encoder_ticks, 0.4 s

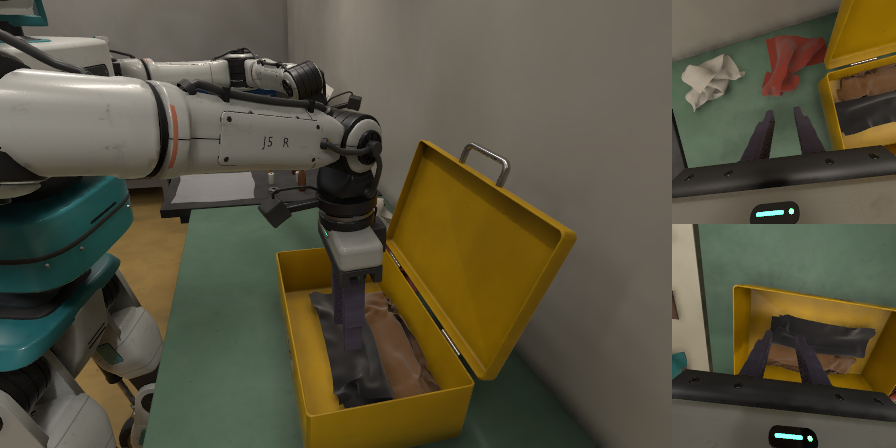R joints 107 32 -114 81 105 -75 32, 550 -196 142, 5 1 -100, -22 97 0, 40. L joints 92 39 -88 99 74 -87 -112, 548 185 165, 31 7 -95, 12 -99 -3, 34. Torso joints 364. Base. Camera 521 -600 511, 2 89 -46, 100 -1 3
3261,2413,751,2971,3241,1190,2410,40,3090,2488,1045,3179,2889,1055,769,34,364,0,0,2048

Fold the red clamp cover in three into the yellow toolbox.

3261,2413,751,2971,3241,1190,2410,40,3074,2513,1046,3168,2862,1078,807,34,364,0,0,2048
